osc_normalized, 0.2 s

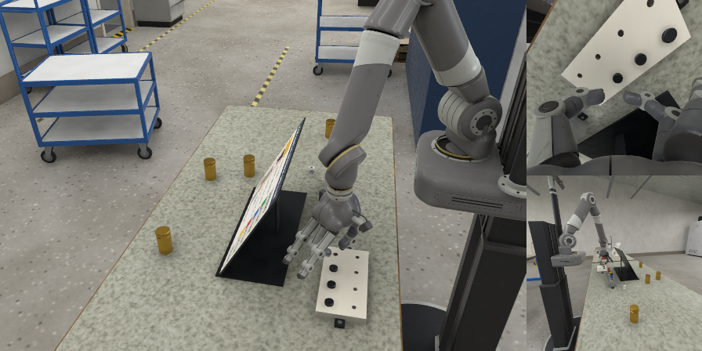R 334 286 74, 0 -1 -100, 65 76 -1, 28, tips 0 -27 158, 30 124 157, 0 24 160, -30 124 157. Base. Camera 232 1167 854, 26 -80 -54, -95 -30 -2

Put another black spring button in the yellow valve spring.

[-0.012, 0.059, -0.069, 0.001, 0.002, -0.012, 0.64, 0.000, 0.000, 0.000, 0.000, 0.000, 0.000, 0.000, 0.000, 0.000, 0.000, 0.000, 0.000, 0.000, 0.000, 0.000]
